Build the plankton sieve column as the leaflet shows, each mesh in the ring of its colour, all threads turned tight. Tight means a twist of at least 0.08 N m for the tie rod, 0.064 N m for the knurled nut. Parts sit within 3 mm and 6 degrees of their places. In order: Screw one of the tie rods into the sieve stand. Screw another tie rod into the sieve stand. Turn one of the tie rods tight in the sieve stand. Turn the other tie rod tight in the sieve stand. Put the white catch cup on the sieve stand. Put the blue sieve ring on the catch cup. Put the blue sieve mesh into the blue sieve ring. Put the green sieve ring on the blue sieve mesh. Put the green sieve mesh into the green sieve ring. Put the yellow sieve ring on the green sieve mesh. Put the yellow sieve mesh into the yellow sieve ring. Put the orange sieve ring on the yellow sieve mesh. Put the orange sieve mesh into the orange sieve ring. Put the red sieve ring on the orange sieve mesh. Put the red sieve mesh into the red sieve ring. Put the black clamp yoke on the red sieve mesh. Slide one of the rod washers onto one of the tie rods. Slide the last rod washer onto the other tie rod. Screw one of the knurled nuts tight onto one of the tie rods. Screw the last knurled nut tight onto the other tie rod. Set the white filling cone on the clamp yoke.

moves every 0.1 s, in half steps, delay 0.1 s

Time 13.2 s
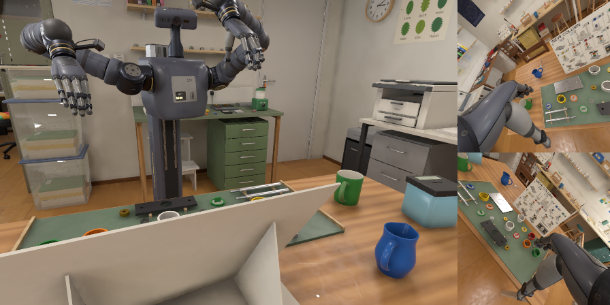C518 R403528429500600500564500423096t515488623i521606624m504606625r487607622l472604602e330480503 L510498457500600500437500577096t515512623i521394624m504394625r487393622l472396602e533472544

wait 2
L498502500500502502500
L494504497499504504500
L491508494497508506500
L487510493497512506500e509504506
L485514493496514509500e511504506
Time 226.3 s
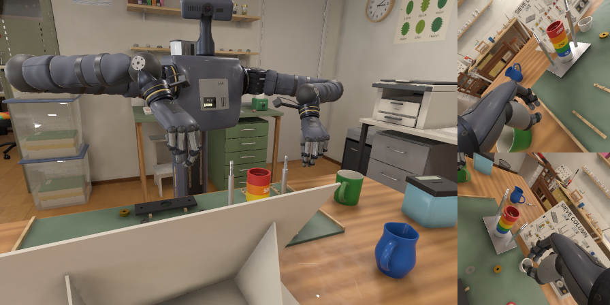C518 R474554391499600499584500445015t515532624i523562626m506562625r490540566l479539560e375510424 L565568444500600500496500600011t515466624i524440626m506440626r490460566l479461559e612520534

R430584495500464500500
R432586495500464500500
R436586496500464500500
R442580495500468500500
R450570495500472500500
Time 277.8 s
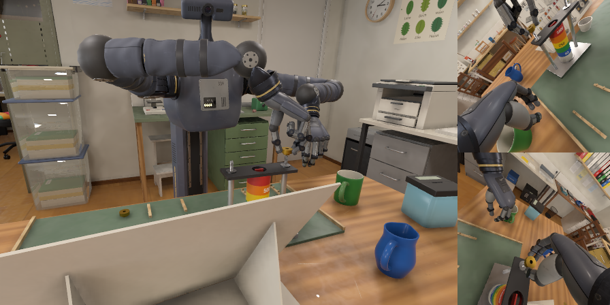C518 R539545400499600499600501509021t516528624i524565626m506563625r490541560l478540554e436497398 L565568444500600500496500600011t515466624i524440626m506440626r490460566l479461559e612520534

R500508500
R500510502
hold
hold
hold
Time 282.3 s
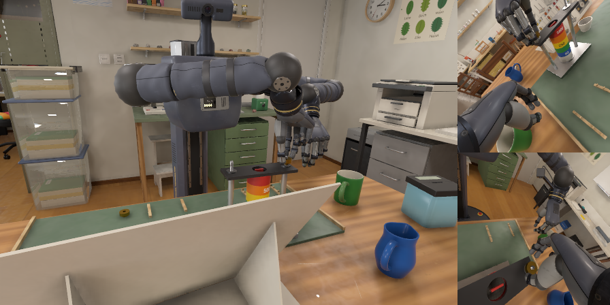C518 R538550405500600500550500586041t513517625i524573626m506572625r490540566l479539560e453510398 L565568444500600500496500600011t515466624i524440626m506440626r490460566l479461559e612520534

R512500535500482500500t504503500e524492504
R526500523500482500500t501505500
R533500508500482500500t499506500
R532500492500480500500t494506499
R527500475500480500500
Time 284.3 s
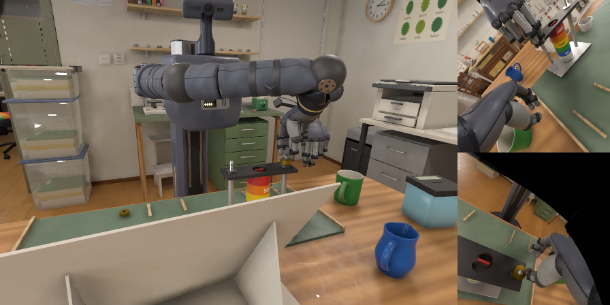C518 R542550406500600501480499598031t512526623i524573626m506572625r490540566l479539560e479508408 L566568444500600500495500600011t515466624i524440626m506440626r490460566l479461559e612520534

R479502459t500493501
R482502474500500500500t502495500
Rt503499500
Rt503501500
Rt502502500
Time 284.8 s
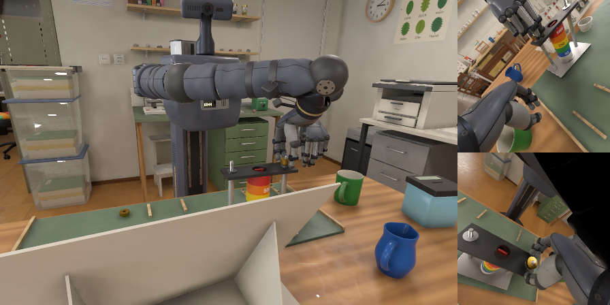C518 R539551400500600500478500598038t514520624i524573626m506572625r490540566l479539560e478509408 L565568444500600500496500600011t515466624i524440626m506440626r490460566l479461559e612520534

hold
hold
R485498513
R470498529e446498473
R471498537
R484498540500500500500
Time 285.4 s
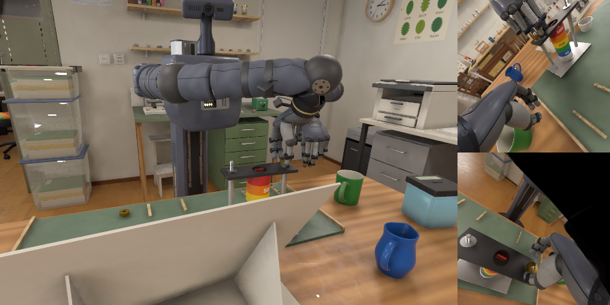C518 R535551404500600500479500598041t515517625i524573626m506572625r490540566l479539560e470508403 L565568444500600500496500600011t515466624i524440626m506440626r490460566l479461559e612520534

R509500538t499506499
R529500532t497506499
R540500516t493505499
R542500494t491501500
R529502475t494498500
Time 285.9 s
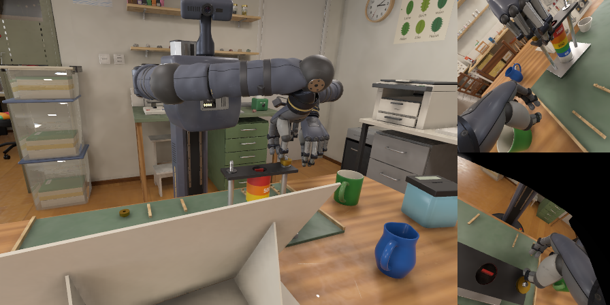C518 R538551411500600500479500598032t517526623i524573626m506572625r490540566l479539560e473509405 L565567444500600500496500600011t515466624i524440626m506440626r490460566l479461559e612520534

R511502463t499497501
R492502458t502497501
R482502458
R483502472t504498500
hold
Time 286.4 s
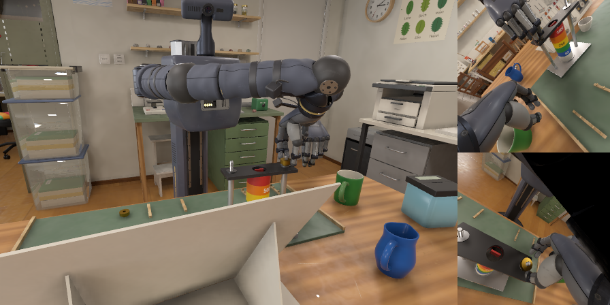C518 R540551401500600500479500598036t514522624i524573626m506572625r490540566l479539560e478509408 L565568444500600500496500600011t515466624i524440626m506440626r490460566l479461559e612520534

hold
hold
hold
hold
R500500500500502500500t500508500i500493499m500495500
Rt500510500
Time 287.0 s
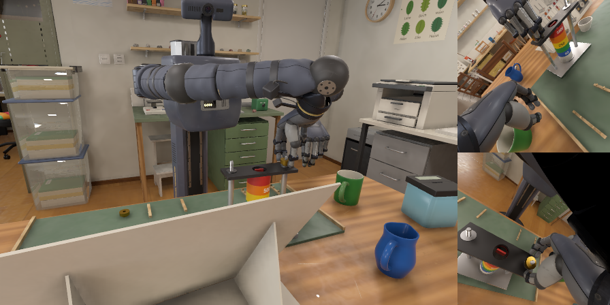C518 R540551401500600500479500598036t515521624i524572626m506572625r490540566l479539560e478509408 L565568444500600500496500600011t515466624i524440626m506440626r490460566l479461559e612520534

R500500500500504500500t500504500i500494500m500495500
R500500500500506500500t500498500i500496500m500495500
R500500500502512500500t500499500i500498500m500498500
R500500500500524500500t500505499r500500499l500500499e476498487
R500500500500556500500t501510498i499497499m500499499r500500497l501500497
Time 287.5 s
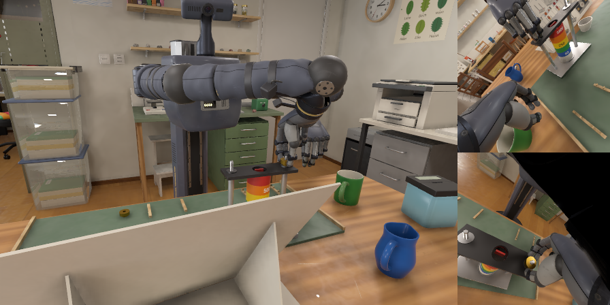C518 R540551401500600500485500599024t515526624i524565625m506565625r490540566l479539560e477509407 L565568444500600500496500600011t515466624i524440626m506440626r490460566l479461559e612520534

R498500500500588500500t500507499i499498499e402506459
R496500499500602500500t501507499i499497499r500500497l501500497
R498498502500604498500t503507498m500499499r500500497e386500470
R500498502500604498500t505508498i499495499m500498499r500500497l500500498
R500498502500602498500t506510498m500497499r500500497l500500498e410474489
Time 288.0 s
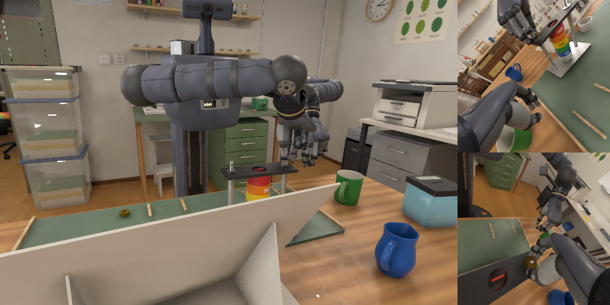C518 R540552400499600499566501575020t512529624i523565625m506564624r490540561l479539556e448509397 L565568444500600500496500600011t515466624i524440626m506440626r490460566l479461559e612520534

R499498504500594498500r500500497l500501498
R499498504500586498500t508510497l500501498e453446503
R501498504500580498500m499497499r500501498l500501498
R501498504500576498500t511510498i499495498l500501498
R500498508500574498500i499494498
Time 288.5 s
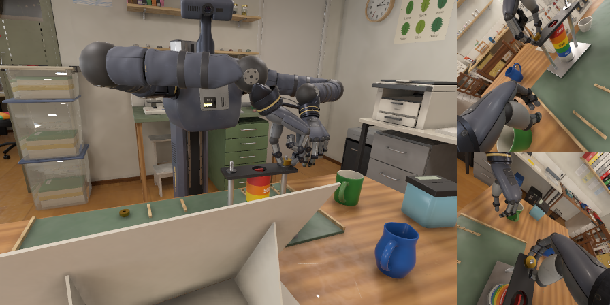C518 R539552399499600500600501507018t510531623i523565625m506562623r491540558l479540553e437498397 L565568444500600500496500600011t515466624i524440626m506440626r490460566l479461559e612520534

R502496509498576500500t511509498r499501499l500501499e517438516
R503496507498576502500e534440517
R505498507500578500500t510510498m500497499r499501499
R505498505500588500500r500502499
R504496503498598500500e581466523
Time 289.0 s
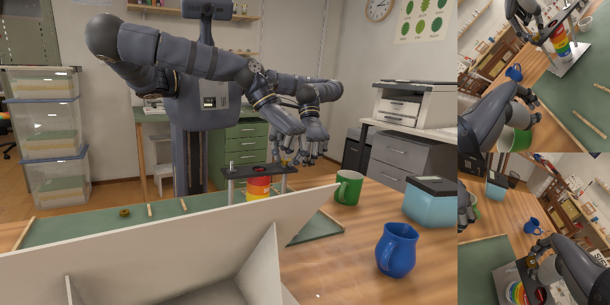C518 R539552400500600501574501433019t510530623i524564625m506563624r490542556l478542551e445485401 L565568444500600500496500600011t515466624i524440626m506440626r490460566l479461559e612520534

R504498501498604502500
R502498500498606502500
R502498498498606502500e598496533
R500498500500604502500t502507498i499498499m500493497
R496500501500604502500t500509498m500491497e583512534
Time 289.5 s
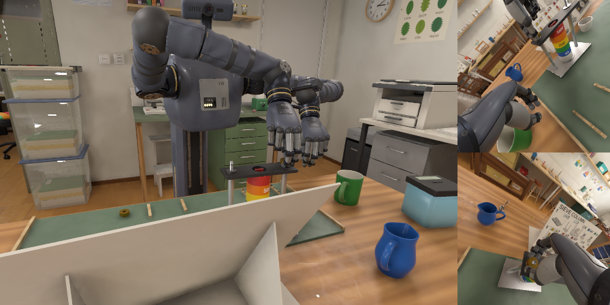C518 R540551400501600500486501401017t520532624i523561624m506566625r490543556l478542551e469482409 L566568444500600500495500600011t515466624i524440626m506440626r490460566l479461559e612520534

R496500501500604502500t498506498m500491496
R495498503500604502500t498506498i500497500
R497500504500598502500t499507498i500498500m499493497e558530527
R500500502500562502500t501510497m499492497
R500500502500522500500t503510497i499496499m500495498
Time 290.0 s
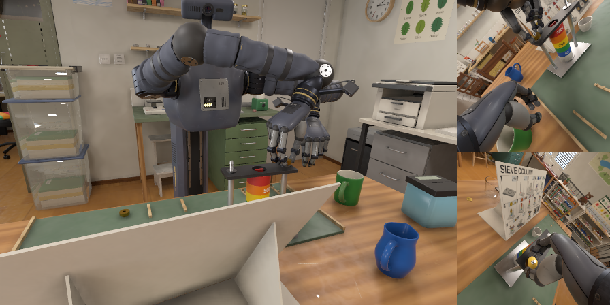C518 R540551400500600500414500448021t516529624i524564625m506564624r490543556l478542551e484487416 L565568444500600500496500600011t515466624i524440626m506440626r490460566l479461559e612520534

Rm500494498
hold
R500500500t503508498i499497499m500495498
Rt501503500i500499500m500498500
R500500500500498500500t500499500i500501500m500501500
R500500500500496500500t500498500i500502500m500502500e501490504
